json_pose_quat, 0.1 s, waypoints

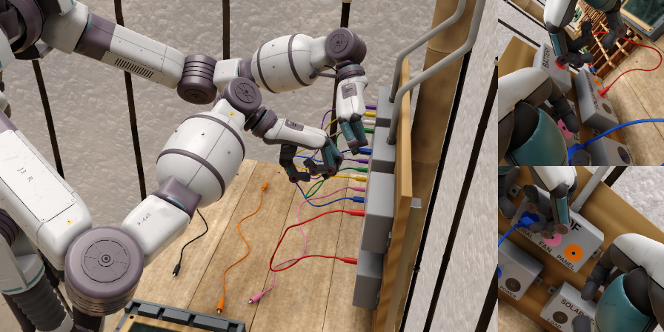R 709 -102 261, 29 -11 -95, 94 -16 30, 11, tips 24 36 133, 26 80 135, 9 54 93. L 820 23 272, 31 -15 -94, 16 98 -10, 14, tips 24 -35 134, 25 -83 136, 9 -54 93. Base. Camera 572 -1038 872, -1 85 -52, 100 2 0
{"right": {"position": [0.709, -0.102, 0.261], "rotation": [0.136, 0.757, 0.635, 0.078], "gripper": 0.011, "thumb": [0.024, 0.036, 0.133], "index": [0.026, 0.080, 0.135], "middle": [0.009, 0.054, 0.093]}, "left": {"position": [0.820, 0.023, 0.272], "rotation": [0.161, 0.071, 0.982, -0.064], "gripper": 0.014, "thumb": [0.024, -0.035, 0.134], "index": [0.025, -0.083, 0.136], "middle": [0.009, -0.054, 0.093]}, "base": [0.000, 0.000, 0.000]}

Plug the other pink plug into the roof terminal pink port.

{"right": {"position": [0.647, -0.154, 0.251], "rotation": [0.133, 0.754, 0.638, 0.080], "thumb": [0.024, 0.037, 0.133]}, "left": {"position": [0.783, 0.033, 0.303], "rotation": [0.161, 0.069, 0.982, -0.063], "gripper": 0.013, "thumb": [0.024, -0.036, 0.133], "index": [0.026, -0.082, 0.135], "middle": [0.009, -0.055, 0.093]}}
